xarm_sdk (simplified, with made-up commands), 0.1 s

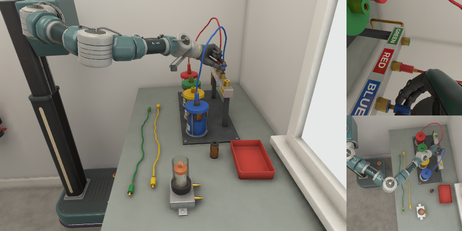R 750 -129 1037, 81 -20 -55, 27 96 5, 10, tips 15 33 124, 24 58 125, 6 58 125, -10 43 56, -22 41 51. Base. Camera 539 -1080 1356, 0 87 -49, 100 -2 -5
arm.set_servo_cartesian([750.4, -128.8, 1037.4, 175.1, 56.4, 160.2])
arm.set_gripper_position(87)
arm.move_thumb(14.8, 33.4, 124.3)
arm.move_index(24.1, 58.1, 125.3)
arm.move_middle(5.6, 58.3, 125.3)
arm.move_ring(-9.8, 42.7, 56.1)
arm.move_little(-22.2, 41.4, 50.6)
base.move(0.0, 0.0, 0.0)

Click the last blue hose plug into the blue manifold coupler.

arm.set_servo_cartesian([749.4, -128.8, 1031.0, 175.3, 56.2, 160.4])
arm.set_gripper_position(0)
arm.move_thumb(18.0, 59.1, 114.0)
arm.move_index(21.3, 44.5, 119.6)
arm.move_middle(5.0, 46.2, 119.5)
arm.move_ring(-9.9, 42.0, 55.7)
arm.move_little(-21.9, 41.5, 50.5)
base.move(0.0, -0.1, 0.0)
